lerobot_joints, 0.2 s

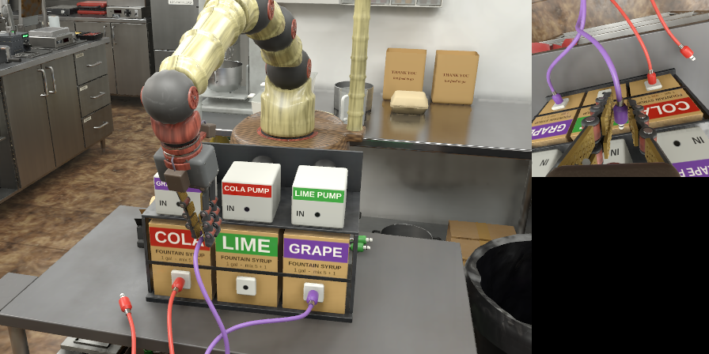R joints -2 54 8 47 2 89 6, 758 36 218, -30 3 -95, -8 -100 -1, 20. Torso joints 293. Base. Camera 1604 412 697, -89 -27 -38, -29 96 0
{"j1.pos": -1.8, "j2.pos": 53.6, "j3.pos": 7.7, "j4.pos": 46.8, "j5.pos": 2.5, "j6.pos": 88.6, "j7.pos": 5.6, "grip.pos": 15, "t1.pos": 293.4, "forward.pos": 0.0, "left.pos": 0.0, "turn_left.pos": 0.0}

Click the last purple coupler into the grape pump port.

{"j1.pos": 0.8, "j2.pos": 53.9, "j3.pos": 7.0, "j4.pos": 45.8, "j5.pos": -0.7, "j6.pos": 90.2, "j7.pos": -2.9, "grip.pos": 0, "t1.pos": 293.4, "forward.pos": 0.0, "left.pos": 0.0, "turn_left.pos": 0.0}
